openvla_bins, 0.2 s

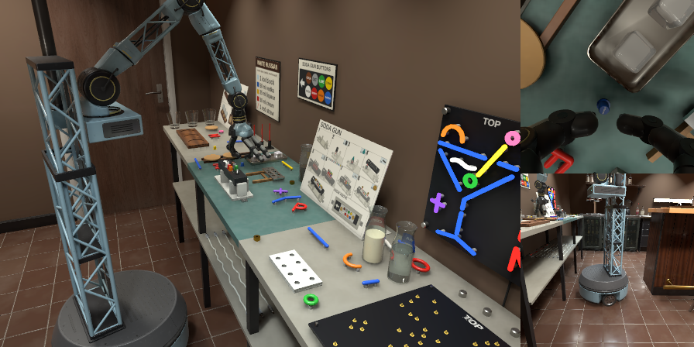R -84 -75 1823, 7 94 34, 86 11 -49, 19, tips 0 -22 157, 30 125 157, 0 20 160, -30 125 157. Base. Camera 1554, 0 -93 -37

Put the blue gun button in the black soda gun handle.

128 130 128 128 128 128 33 128 128 128 128 128 128 128 128 128 128 128 128 128 128 128
